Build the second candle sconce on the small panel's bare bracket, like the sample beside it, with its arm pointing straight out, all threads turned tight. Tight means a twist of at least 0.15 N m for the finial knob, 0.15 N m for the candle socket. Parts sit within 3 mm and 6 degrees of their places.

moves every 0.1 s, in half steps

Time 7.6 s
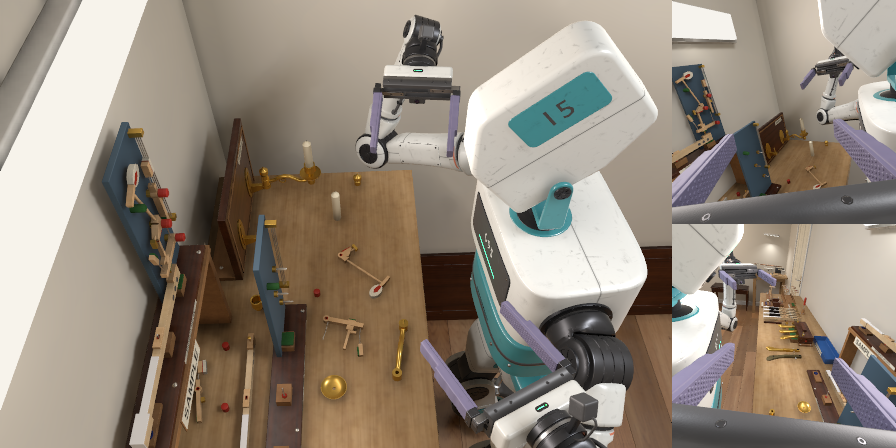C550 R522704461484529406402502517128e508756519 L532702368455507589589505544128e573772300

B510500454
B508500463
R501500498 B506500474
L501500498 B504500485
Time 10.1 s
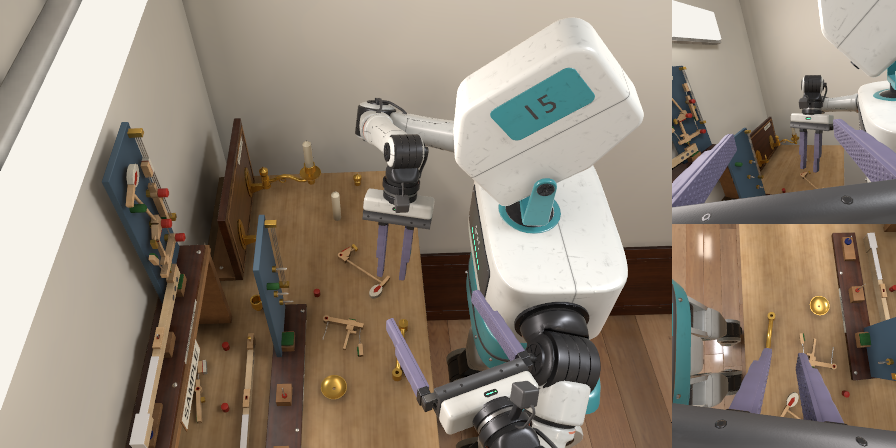C550 R512767431490593465402498521033e506740520 L524702374465507593594505535128e553772303

R511600449510498497500
R511598451510498497500
R510596456508498498500
R511590459506496498500
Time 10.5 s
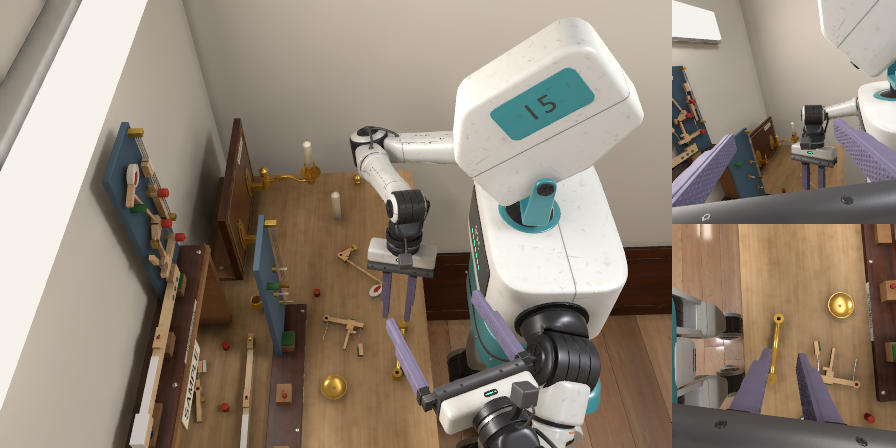C550 R514788421493596472402498520033e504750509 L524702374465507593594505535128e553772303

R509572466505496496500
R506556476503498497500
R503550480501500498500
R504546484501498498500
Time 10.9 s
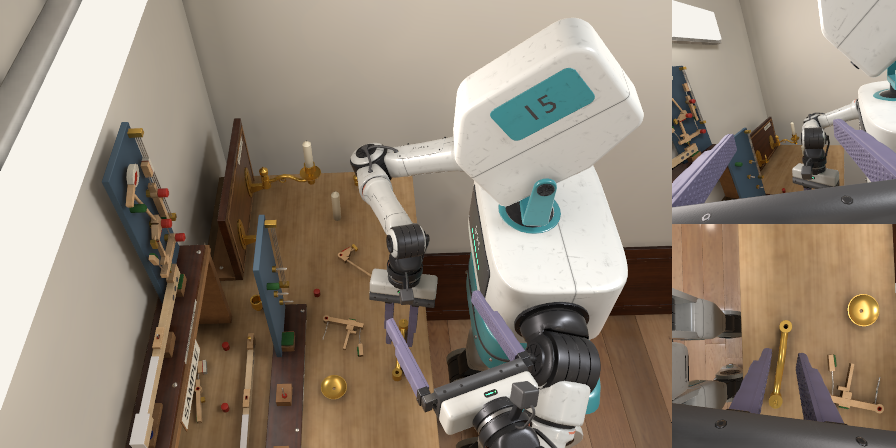C550 R516802415495597475402500518033e505756503 L524702374465507593594505535128e553772303

R502528491
R501510496
hold
hold
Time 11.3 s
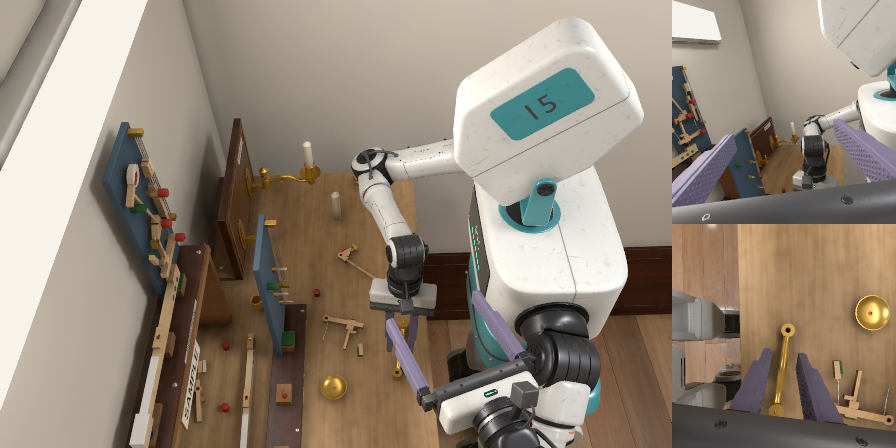C550 R516806414496597476401500517033e505758502 L524702374465507593594505535128e553772304

R499518496
R496536493
R496538493
R498532492
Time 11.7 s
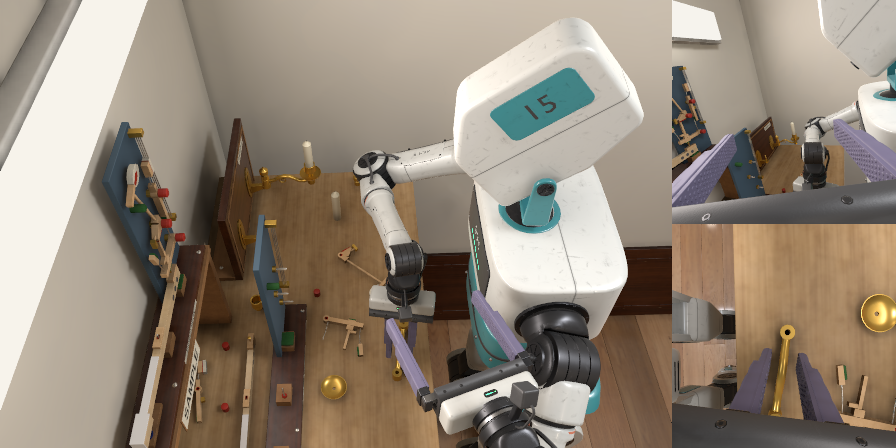C550 R515812413496597476401500517033e506761502 L524702374465507593594505535128e553772304

R500528494
R500522494
R499512498
hold
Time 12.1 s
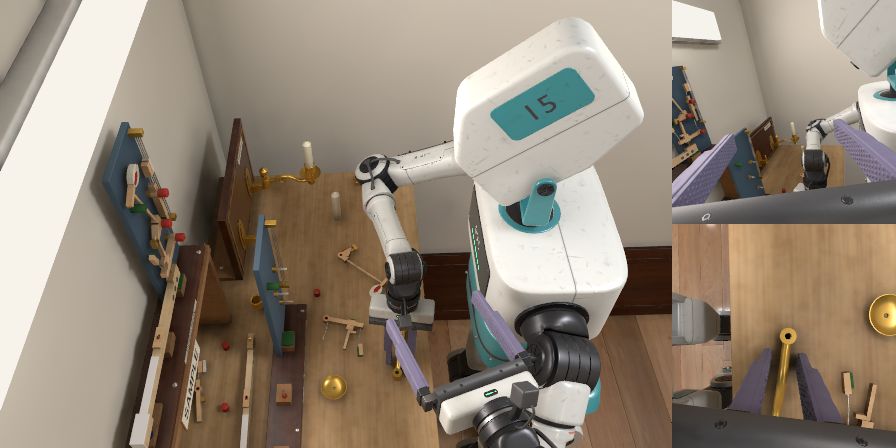C550 R515816412496597476401500517033e507763501 L524702374465507593594505535128e553772304

hold
R500500500500500500467
hold
hold
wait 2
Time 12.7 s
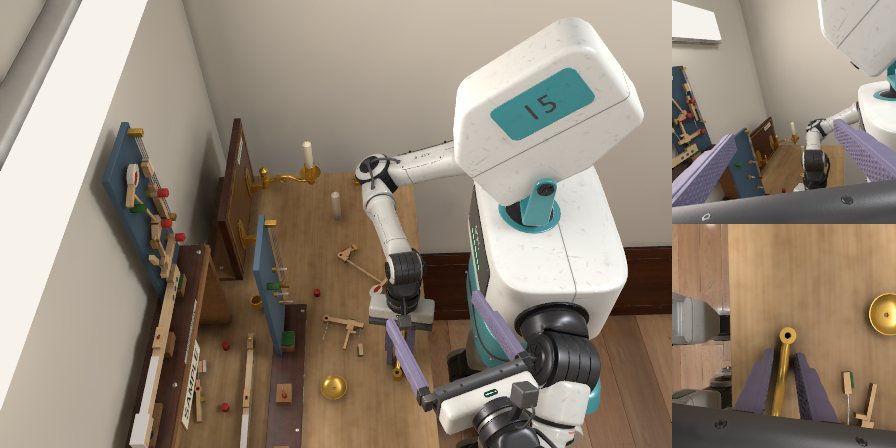C550 R515817412496597476401500517017e507763502 L524702374465507593594505535128e553772304

hold
hold
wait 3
R493472510500510500500
R484446523500518500500
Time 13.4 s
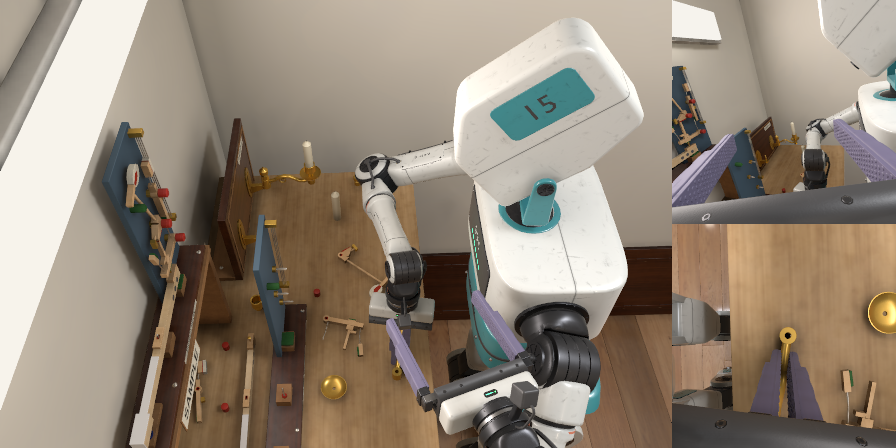C550 R515814413495597476402500520009e507762502 L524702374465507593594505535128e553772304

R470444540502524499500
R461454553502530499500
R463466552500528500500
R466476547500522500500
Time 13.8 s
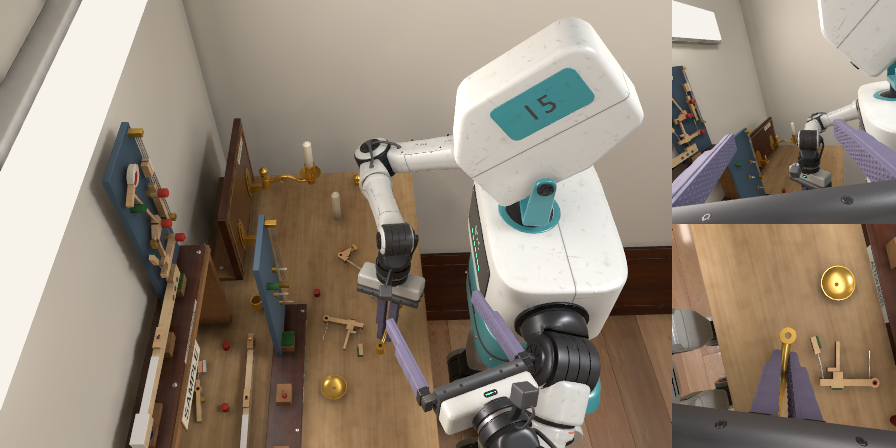C550 R507804422491597477408501539009e507757510 L524702374465507593594505535128e553772304

R454476559502526499500
R440472575502532499500
R434472583500536500500
R435472585501536502500
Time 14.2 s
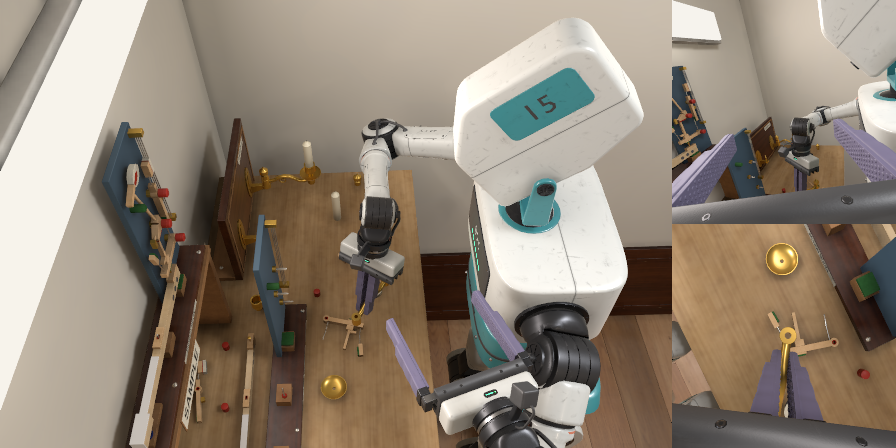C550 R495798438486597480419501559009e512753523 L524702374465507593594505535128e553772304

R435474585502534501500
R432474584502534499500
R430474582500536500500
R430474582501536502500
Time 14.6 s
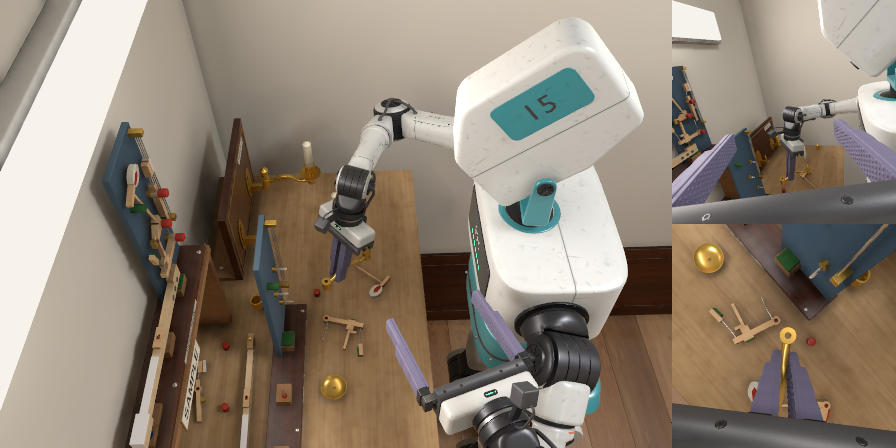C550 R481793456482597484437501578009e518748534 L524702374465507593594505535128e553772304

R429474580501534502500
R424474578502534499500
R421474574502536499500
R420476570502536499500
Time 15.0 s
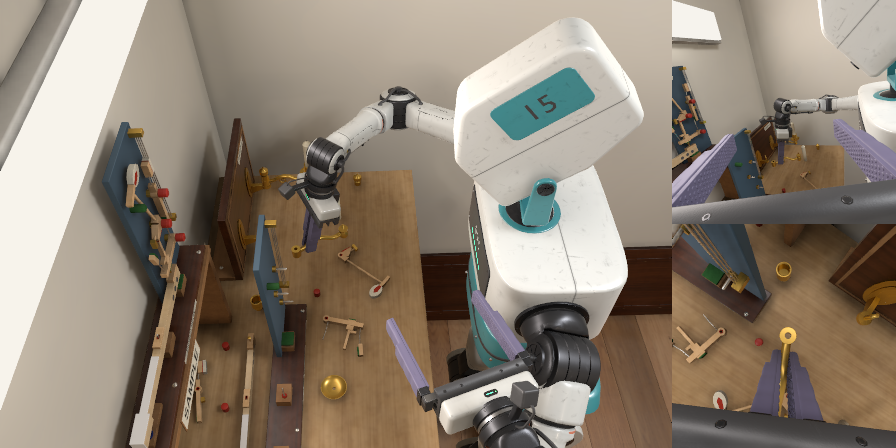C550 R464787473479597490460501592009e521744538 L524702374465507593594505535128e553772304

R420482569502536501500
R423486566501534502500
R438494553501530502500
R455502538501526502500
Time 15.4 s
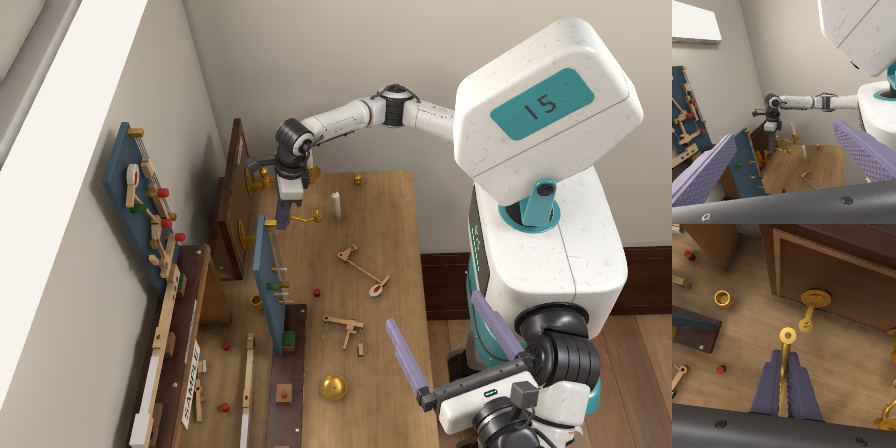C550 R448784487477597496485501599009e518741536 L524702374465507593594505535128e553772304

R468514526502524501500
R475520522502520501500
R485516513500512500500
hold
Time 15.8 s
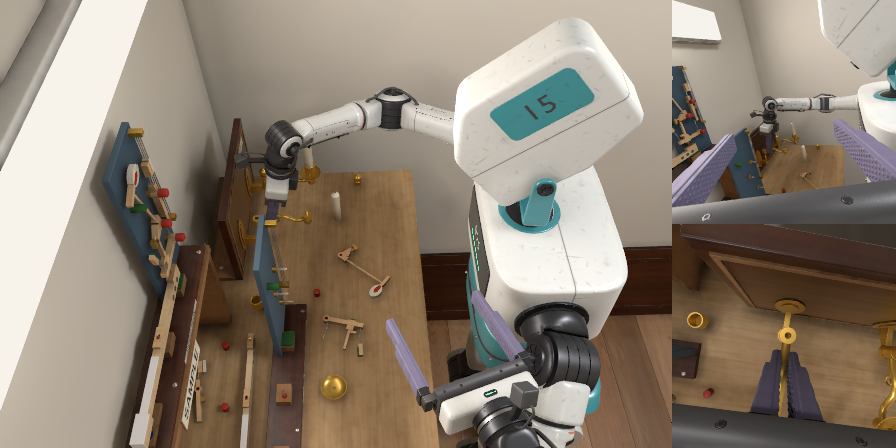C550 R442788492476597500499500600009e517742535 L524702374465507593594505535128e553772304

hold
hold
hold
hold
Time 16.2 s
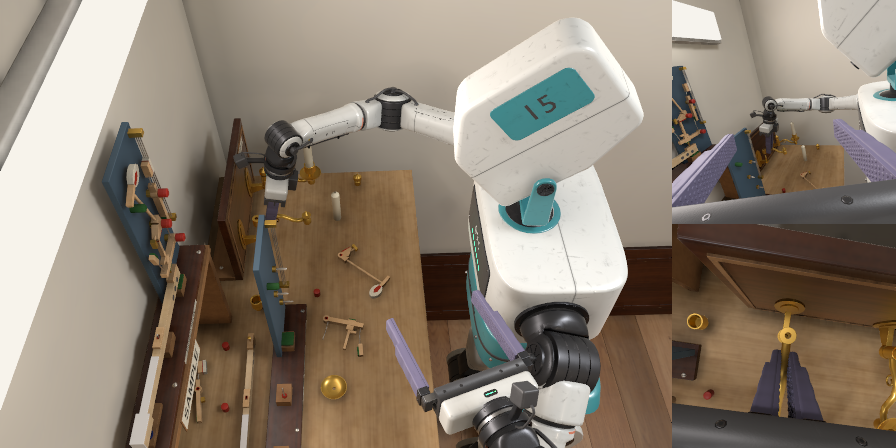C550 R442788492476597500499500600009e517742535 L524702374465507593594505535128e553772304

R502510499
R501520498
R499524498
R500524500
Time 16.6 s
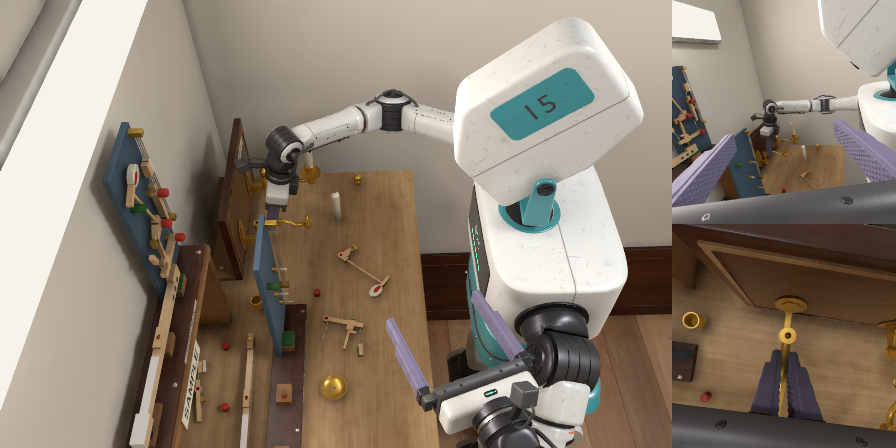C550 R442792491476597500499500600009e518744535 L524702374465507593594505535128e553772304

R500526500
R500526500
R500526500
R500524500
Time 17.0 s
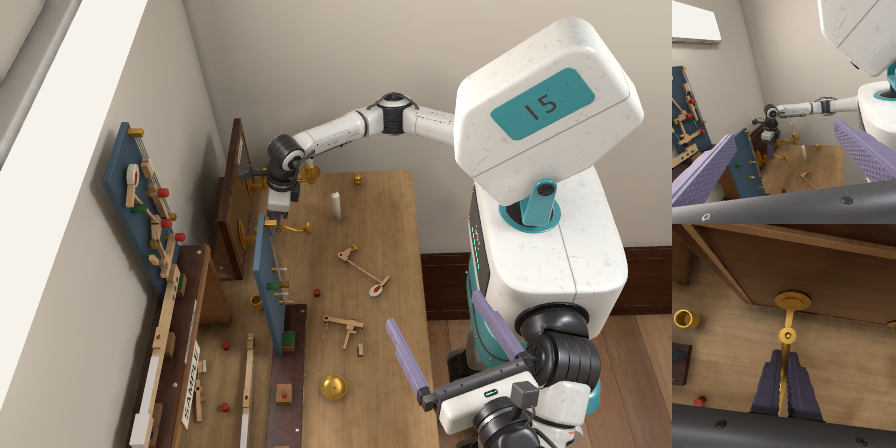C550 R443798491476597500499500600009e518746535 L524702374465507593594505535128e553772304

R500516500
hold
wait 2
R500502500500500500519
hold
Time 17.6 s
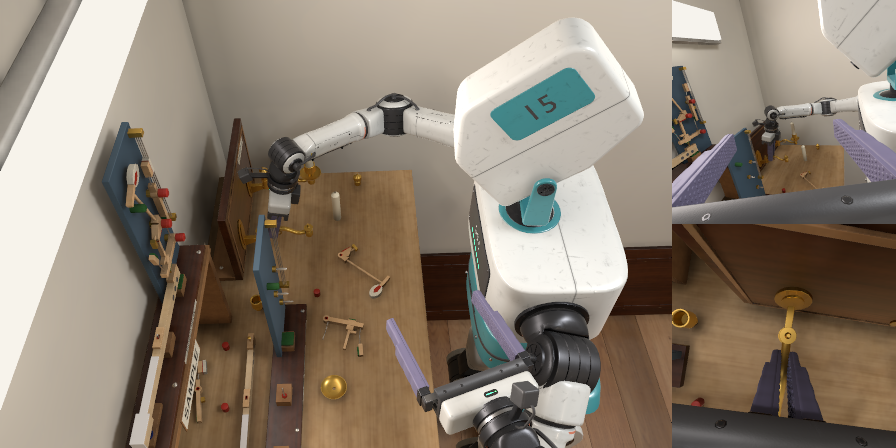C550 R443799491476597500499500600009e519747535 L524702374465507593594505535128e553772304

hold
hold
hold
hold
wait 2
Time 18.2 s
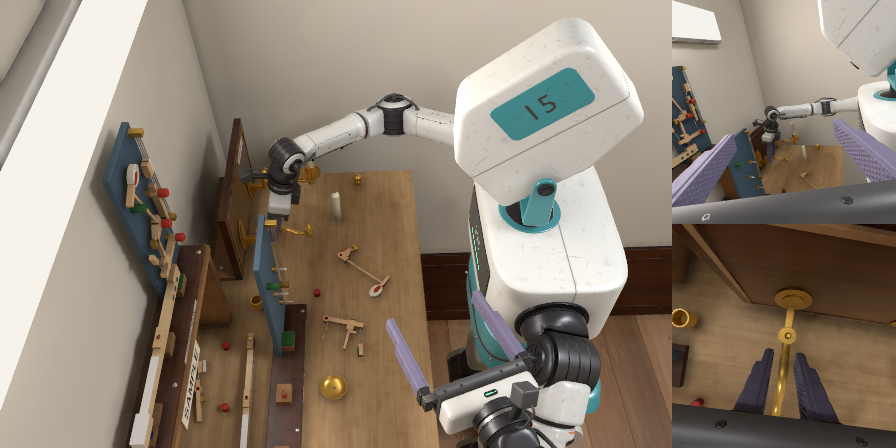C550 R443799491476597500499500600028e519747535 L524702374465507593594505535128e553772304

R506472500
R515446502
R521440507501498498500
R525450514501496498503
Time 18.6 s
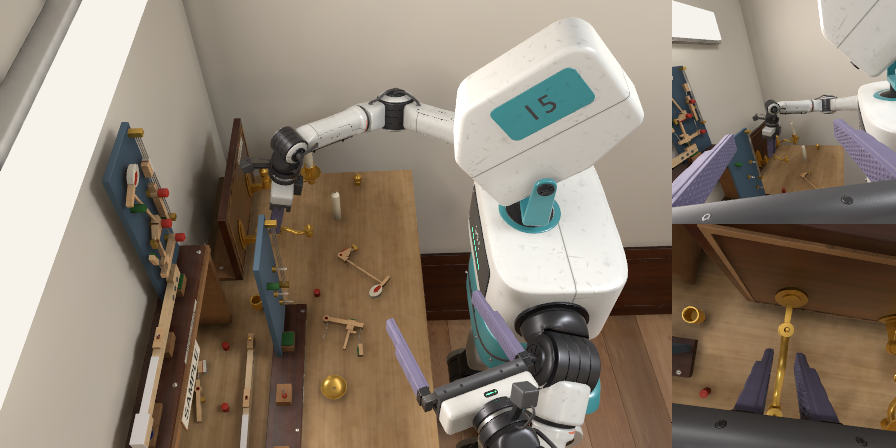C550 R445790492476597500498500600028e519743537 L524702374465507593594505535128e553772304

R540458532501494498500
R558466552503492495505
R571478567504492493500
R576490576504492493509
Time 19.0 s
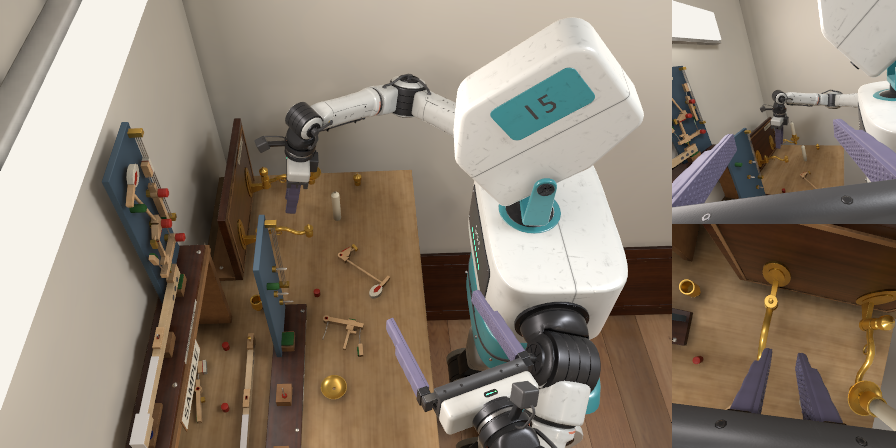C550 R457783502479598501493498600033e528740545 L524702374465507593594505535128e553772304

R577500580502490491500
R575504583502490491503
R574510583504490491500
R570518584504488491500
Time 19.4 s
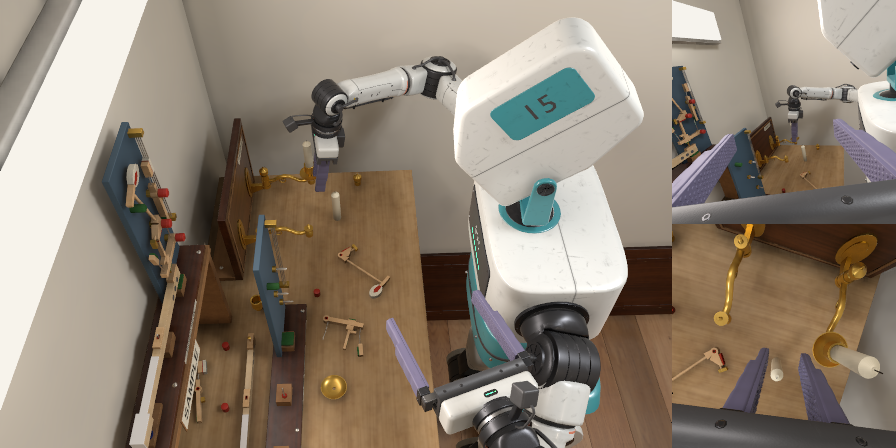C550 R473784520484599502486496599040e546736556 L524702374465507593594505535128e553772304

R566528585501486489500
R563536584501486487500
R555544578501488487500
R549550569501488489503
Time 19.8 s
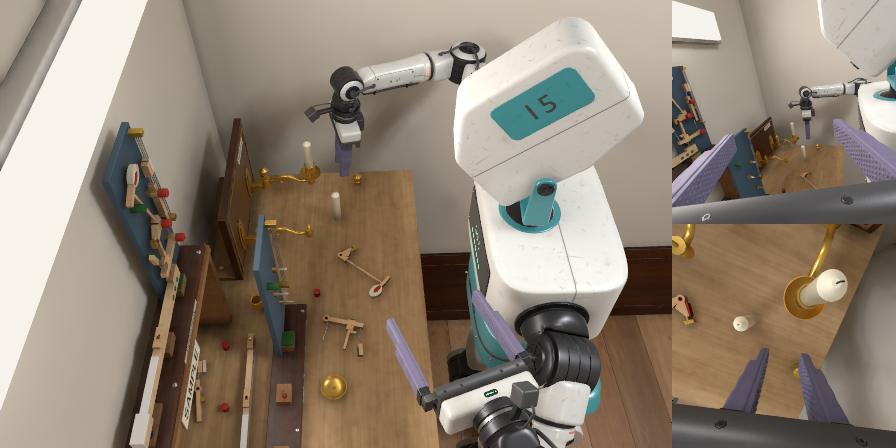C550 R487791538492600501475497597040e563731561 L524702374465507593594505535128e553772304

R538546552500490492500
R527540538500492492500
R520540528500492492500
R514540521500492494500
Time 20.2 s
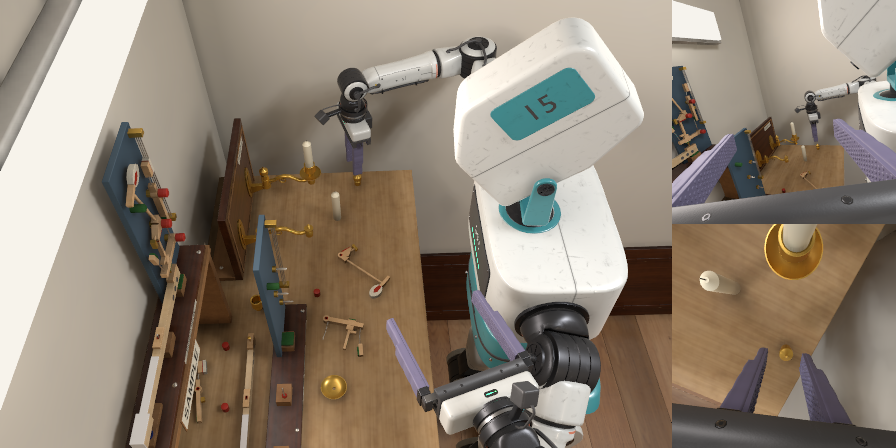C550 R494801548498600500468499595043e568729562 L524702374465507593594505535128e553772304

R510526512499494496500
hold
hold
hold
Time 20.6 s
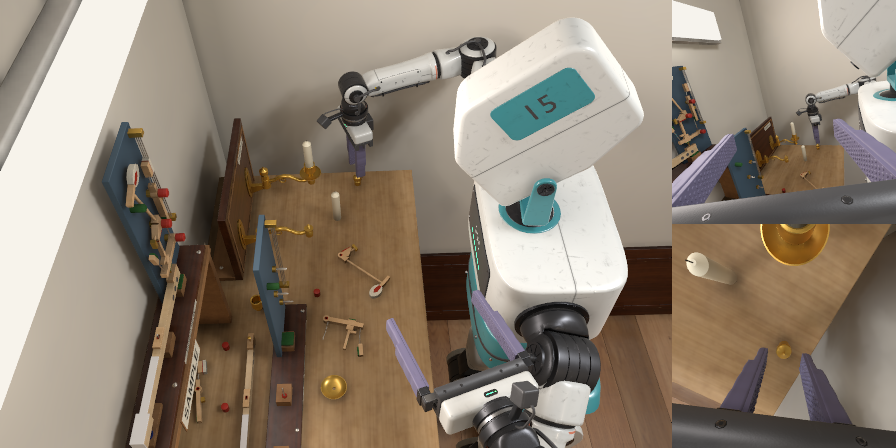C550 R495804549500600500466500594043e569729562 L524702374465507593594505535128e553772304

hold
R500518500
R500534500
R500536500
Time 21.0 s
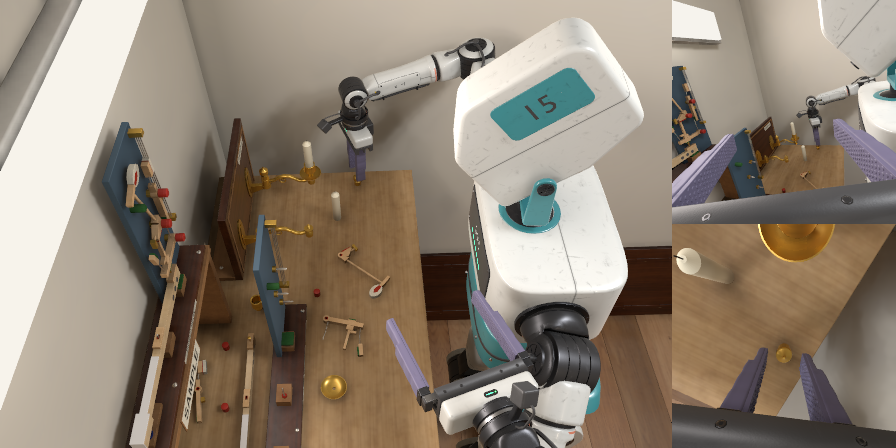C550 R495809549500600500466501594043e568730562 L524702374465507593594505535128e553772304

R500530500
R500526500
R500522500
R500512500
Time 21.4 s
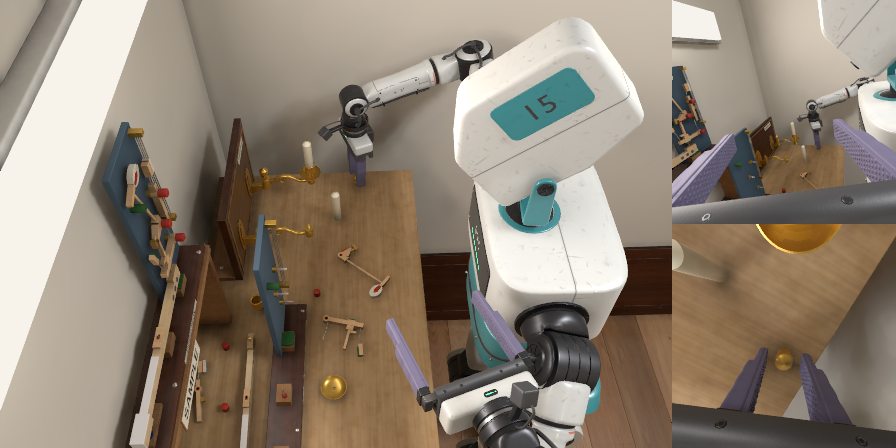C550 R495814549500600500466500594043e567731562 L524702374465507593594505535128e553772304

hold
hold
R500500500500500500460
R500500500500500500460
R500500500500500500460
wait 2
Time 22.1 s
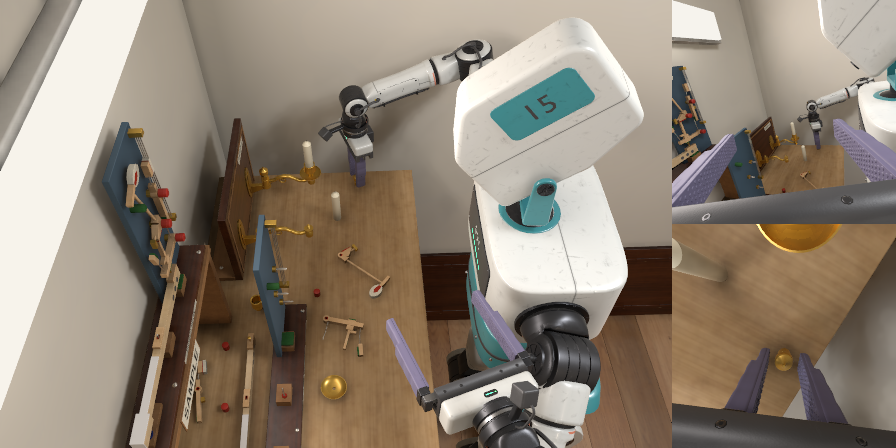C550 R495814549500600500466500594026e567731562 L524702374465507593594505535128e553772304

R500500500500500500473
hold
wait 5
R495472495500486500500
R488442487500468500500
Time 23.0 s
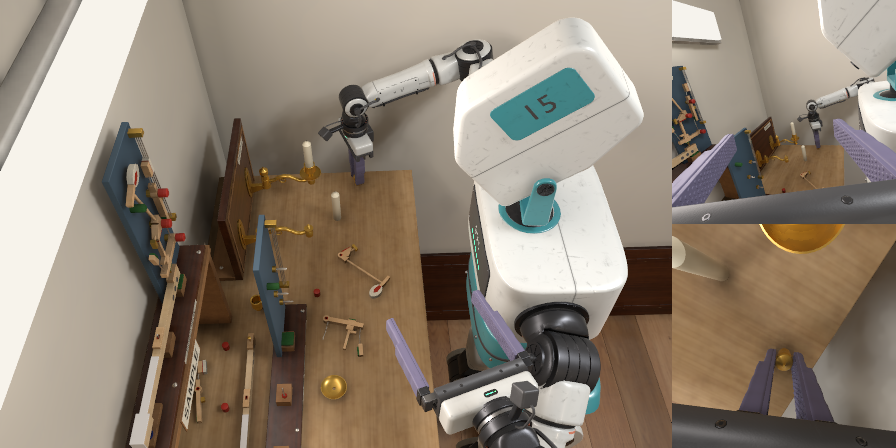C550 R494812549500600500462500592021e567731562 L524702374465507593594505535128e553772304

R477426471500446500500
R464424454500428500500
R454428442500422500500
R447434438500422500500e429516485
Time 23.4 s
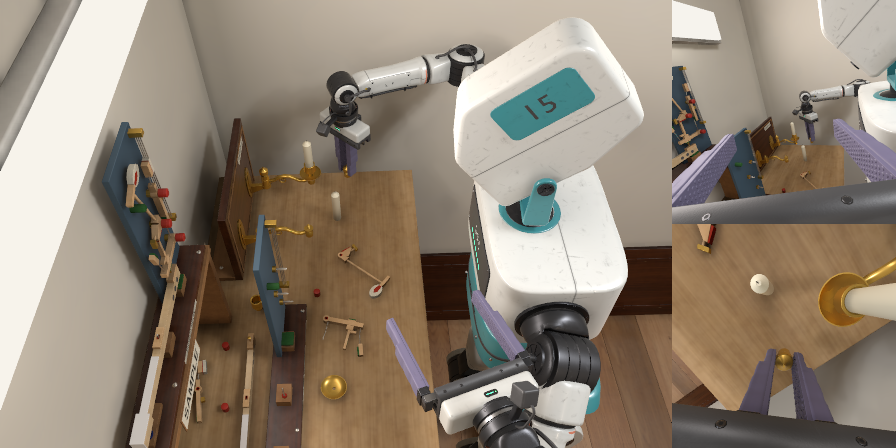C550 R487796540500600500423500563021e560734560 L524702374465507593594505535128e553772304

R442446435500422500500
R437454433500422500500
R432466430500422500500
R428472431500422500500
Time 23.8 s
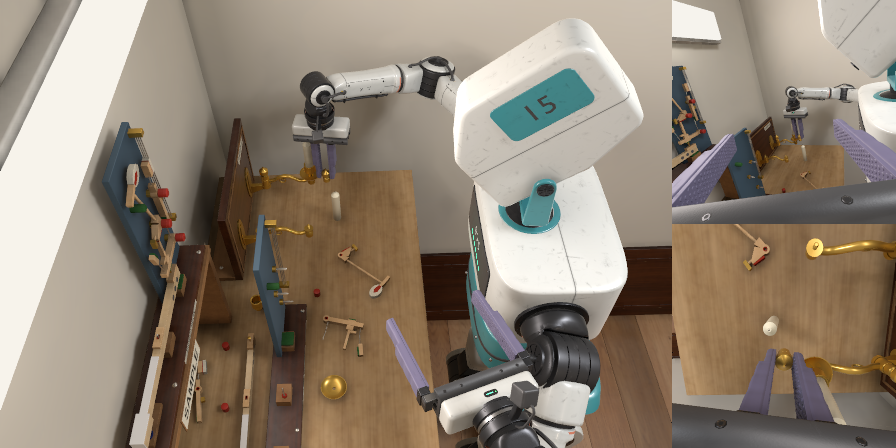C550 R474786525500600500400500509021e541737554 L524702374465507593594505535128e553772303

R426478431500422500500e412498448
R423482433500422500500e420480446
R421486433501420502500
R421488433499418502500
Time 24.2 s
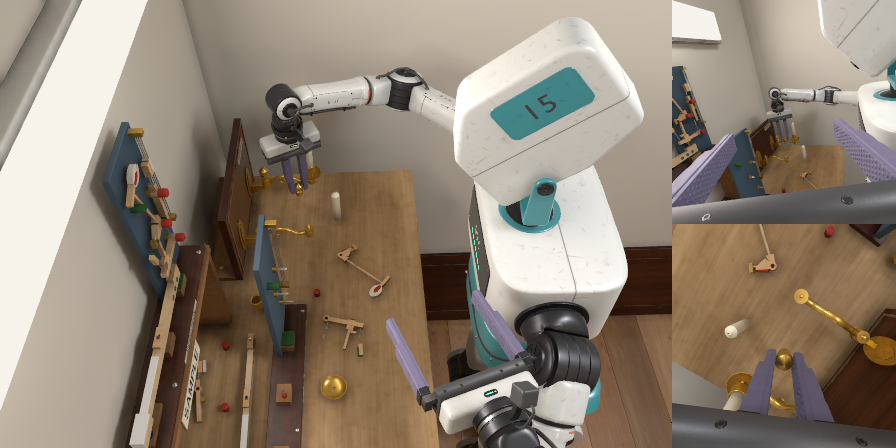C550 R457781510501600500412501452021e522734541 L524702374465507593594505535128e553772304

R421492435499416502500
R424498438501416502500
R432508442501416502500
R441516452501420502500
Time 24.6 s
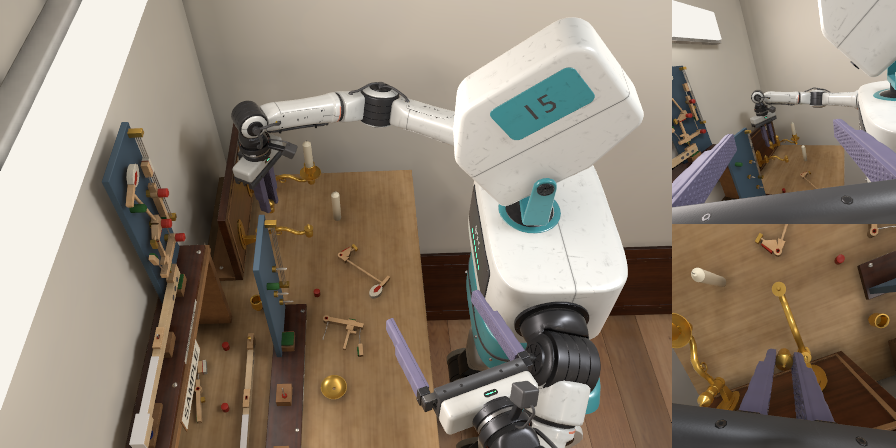C550 R441781496502600500458501409021e508731524 L524702374465507593593505535128e553772304

R458522468501436502500
R476524482501454502500
R490516493498474501500
R498506499
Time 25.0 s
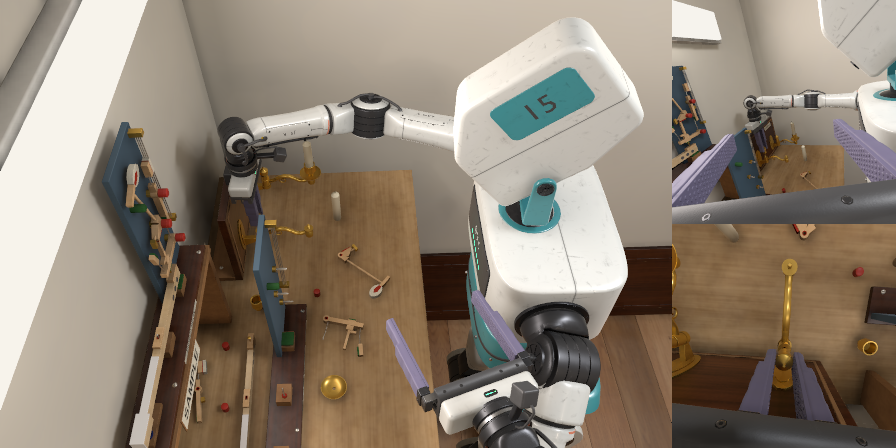C550 R435785491501600501493501400021e504731516 L524702374465507593594505535128e553772304

hold
hold
R498508501
R498516501
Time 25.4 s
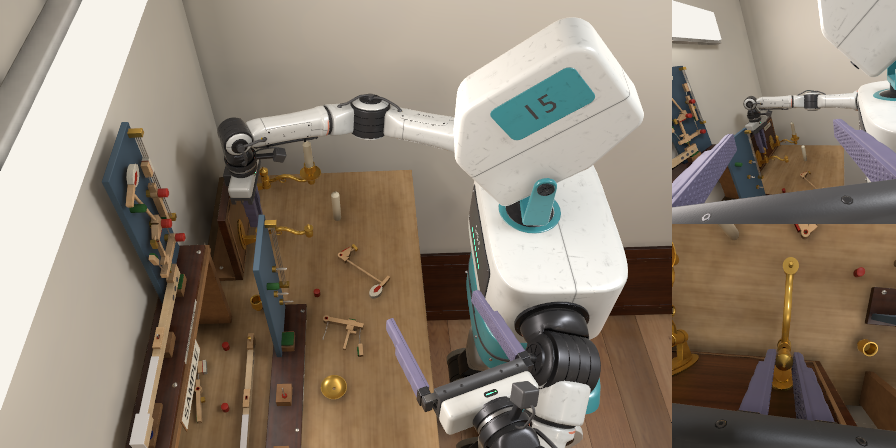C550 R435787491501600500494500400021e504731516 L524702374465507593594505535128e553772304

R500518500
R500514500
R500514500
R500514500
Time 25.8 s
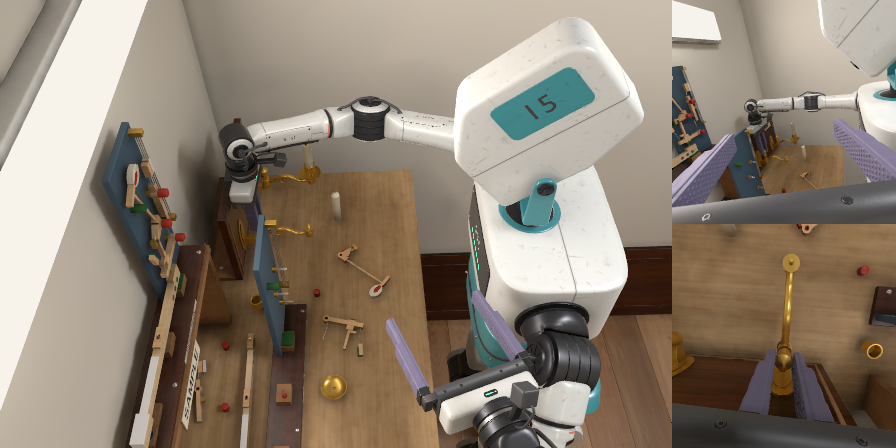C550 R435790491501600500494500400021e504733516 L524702374465507593594505535128e553772304

R500510500
hold
hold
R498506501502544499500
R498506501502588499500
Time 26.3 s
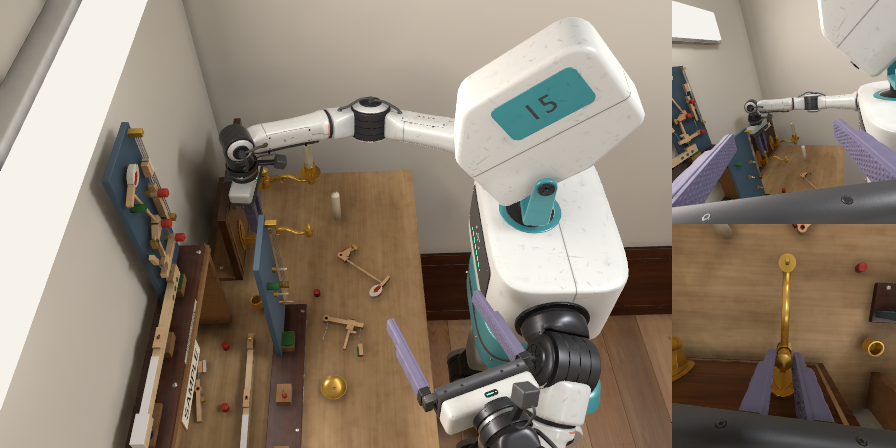C550 R435790491501600500481501402021e504733516 L524702374465507593594505535128e553772304

R498506501502604499500
R498506501502606499500
R498506501502608501500
R498506501502608501500
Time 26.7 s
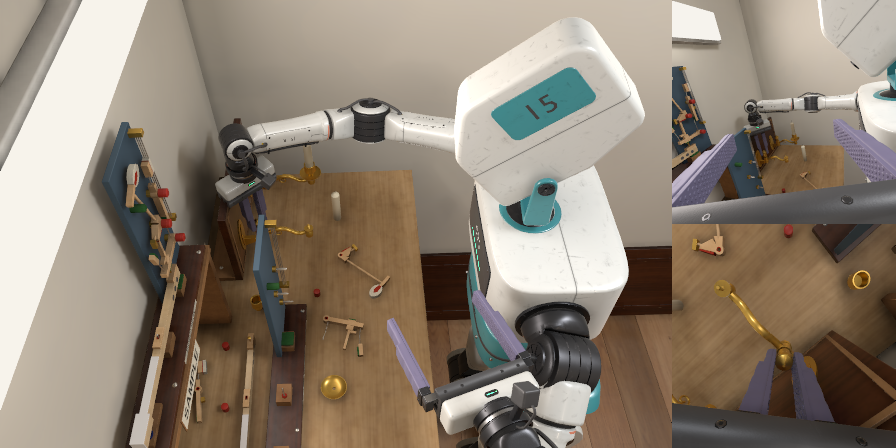C550 R435790491501600500417501444021e504734516 L524702374465507593594505535128e553772304

R498506501502606499500
R498506501502606499500
R498506501502608499500
R498506501502608501500
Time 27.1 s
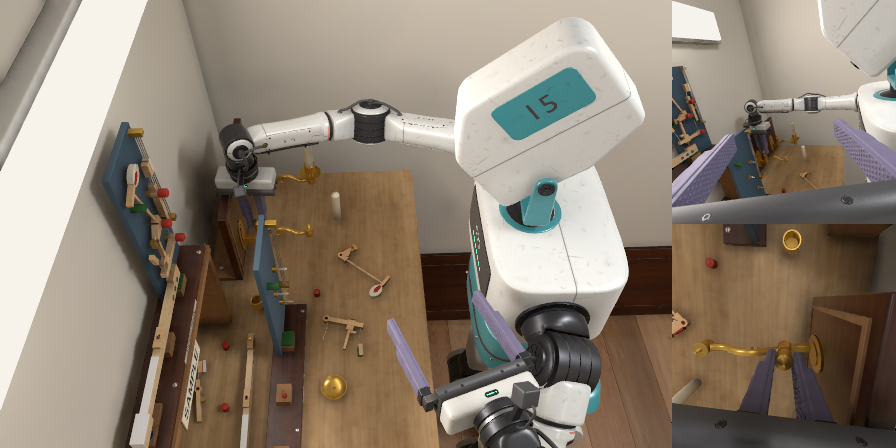C550 R435790491502600500402502520021e504735516 L524702374465507593594505535128e553772304

R498504501502608501500
R498504501502606499500e500516494
R496504501502606501500
R496504501502608501500
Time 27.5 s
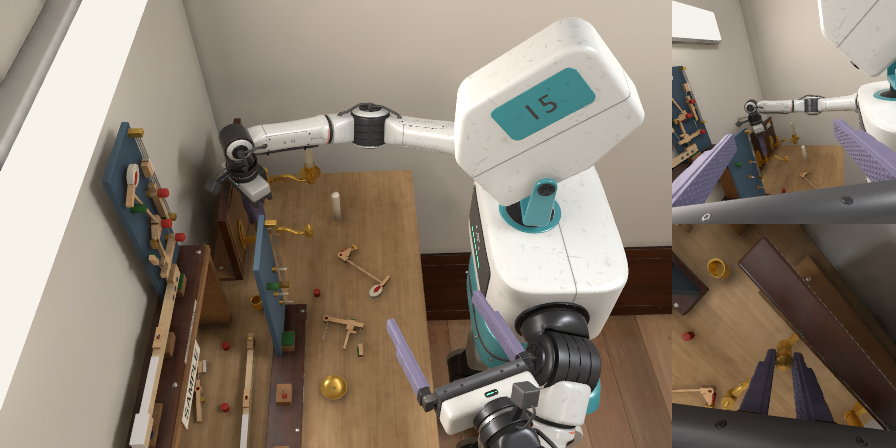C550 R435790491502600500445501584021e504737515 L524702374465507593594505535128e553772304

R496504501502608501500
R496504501504608501500
R496504501504606501500
R496504501504606501500
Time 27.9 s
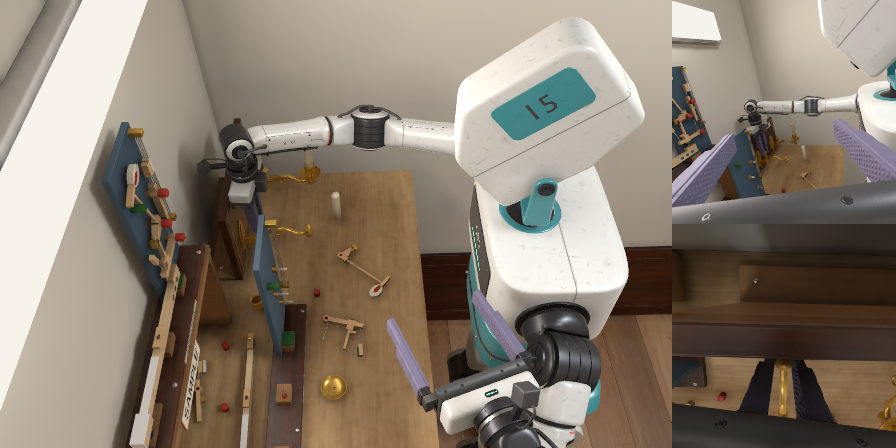C550 R435790491502600500521500598021e504738514 L524702374465507593594505535128e553772304

R496504501504608501500
R496504501504608501500
R497504503504608501500
R497504503502606501500
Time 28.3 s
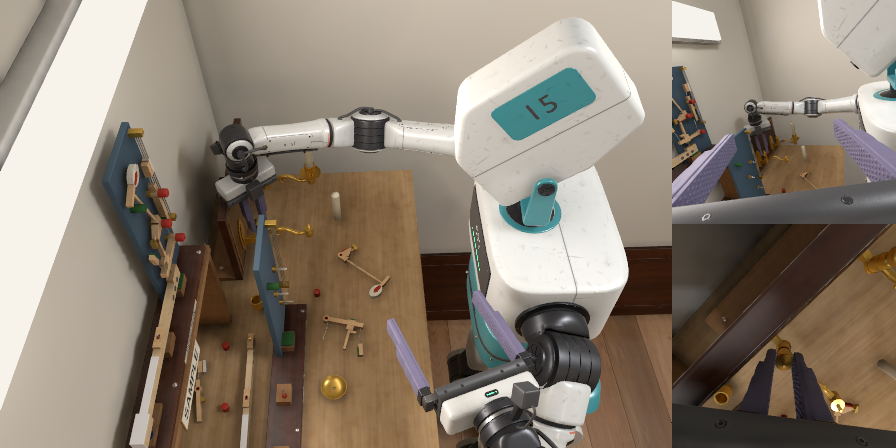C550 R435790491502600500585499553021e504739514 L524702374465507593594505535128e553772304

R497504503502606501500
R497504503504608501500
R497504503504608501500
R499504502502608501500
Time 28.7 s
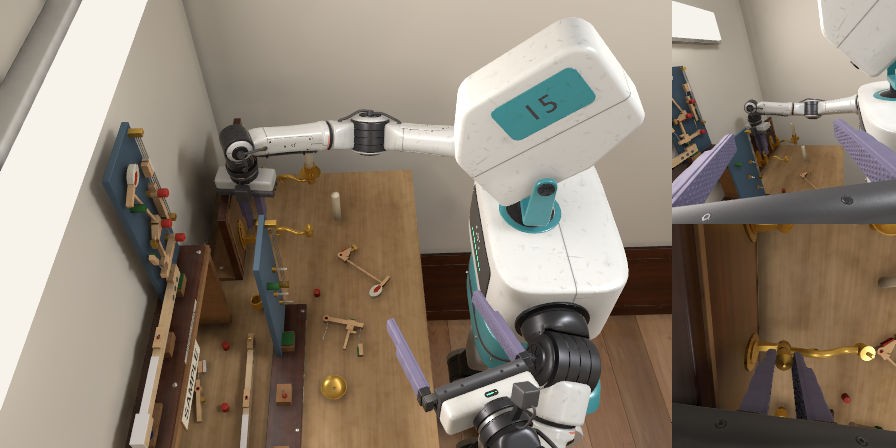C550 R435790491502600501597499477021e503741513 L524702374465507593594505535128e553772304

R499504502502608501500
R499504502502600499510
R499504502502564499500
R499504502502526501500
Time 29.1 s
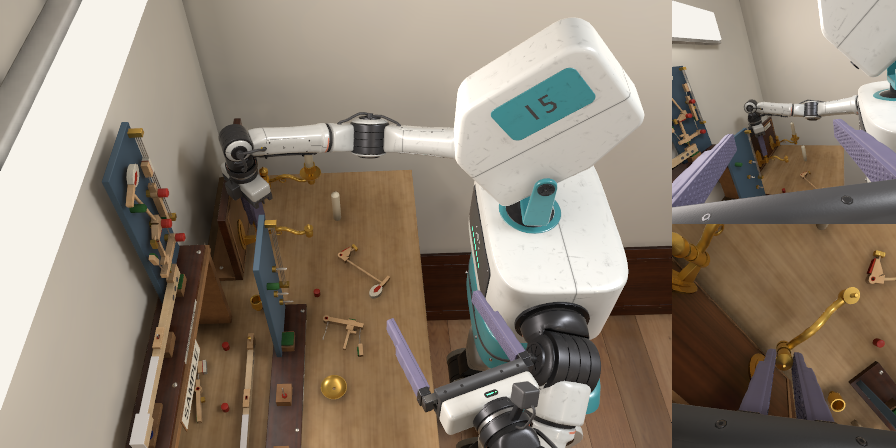C550 R435790491502600500562499422021e503742512 L524702374465507593594505535128e553772304

hold
R501504502500496500500
R502500499500456500500
R502498499500412500500e501500502
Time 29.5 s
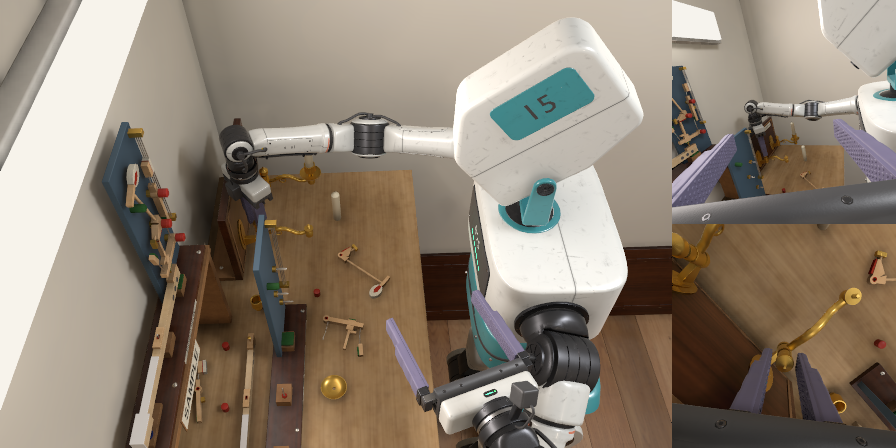C550 R435791491502600501571499429031e504742513 L524702374465507593594505535128e553772304

R500498500498394501500
R498500501498390499500
R499500502498390499500
R500500500498390501500
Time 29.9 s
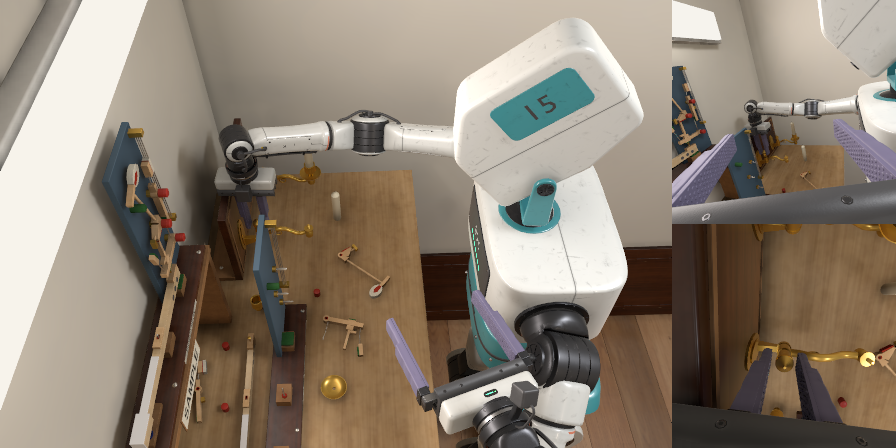C550 R435791492502600500600498503031e503740513 L524702374465507593594505535128e553772303

R500500500498390501500
R500500500498390501500
R500500500498390501500
R500500500500390500500
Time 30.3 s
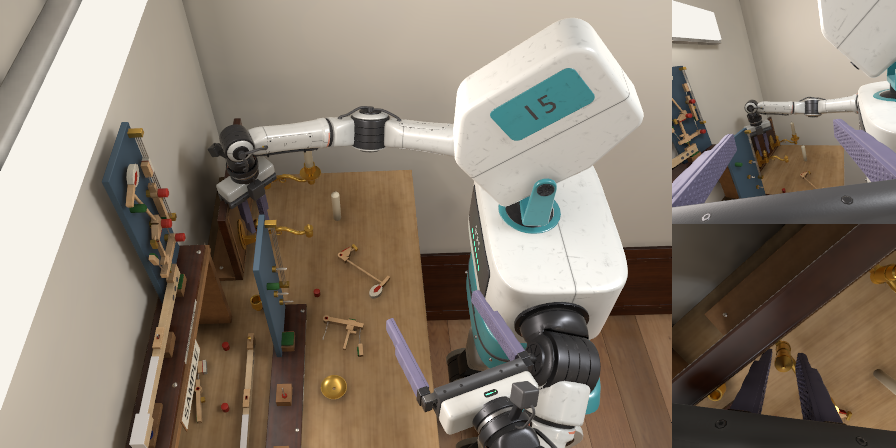C550 R435791491501600500565499576031e504739515 L524702374465507593594505535128e553772303

R500500500499390498500
R500500500498390499500
R500500500498390501500
R500500500498390501500
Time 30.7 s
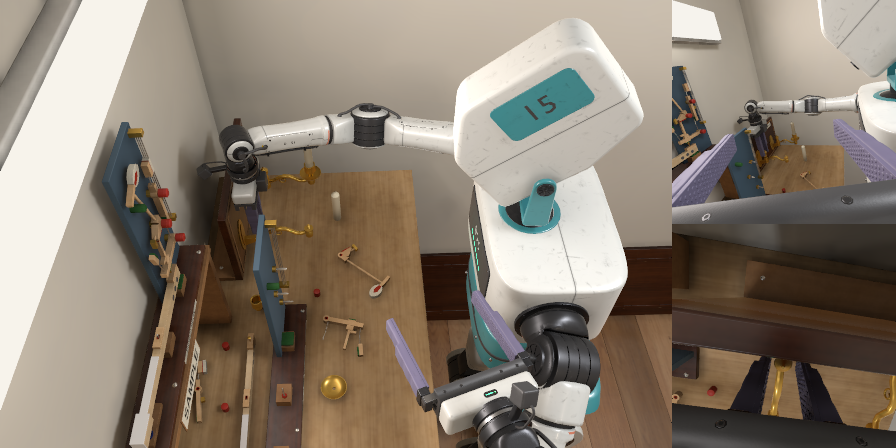C550 R435791492501600501488499599031e504737515 L524702374465507593594505535128e553772303

R500500500498390499500
R500500500498390499500
R500500500498390499500
R500500500498390501500
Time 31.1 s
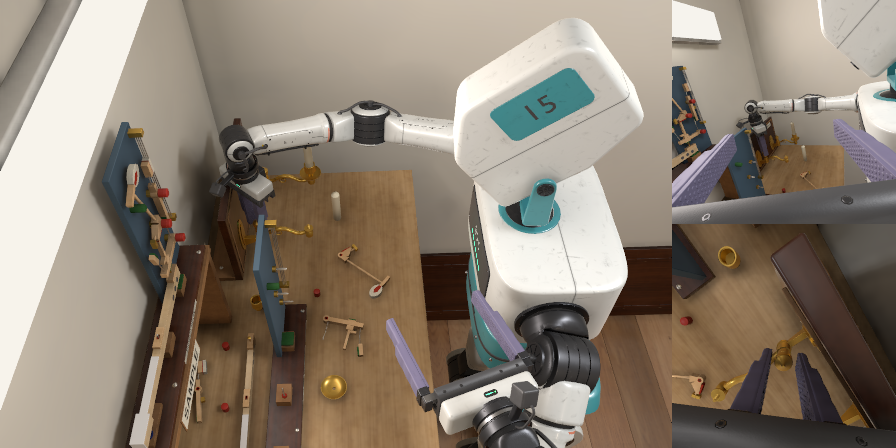C550 R435791492502600500419501559031e504735516 L524702374465507593594505535128e553772303

R499500498498390501500
R500500500500390500500
R500500500499390498500
R500500500498390499500e499502498
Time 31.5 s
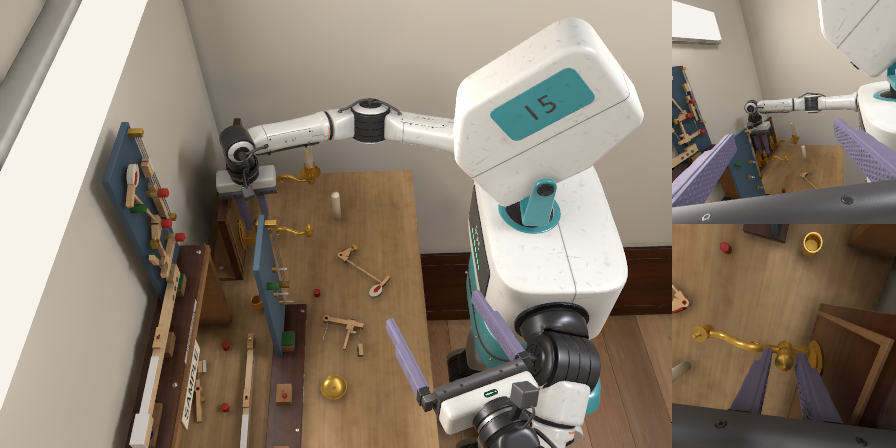C550 R435791491501600501402502480031e504734516 L524702374465507593594505535128e553772303

R500500500498390499500
R500500500498390499500
R500500500498390501500
R500500500498390501500
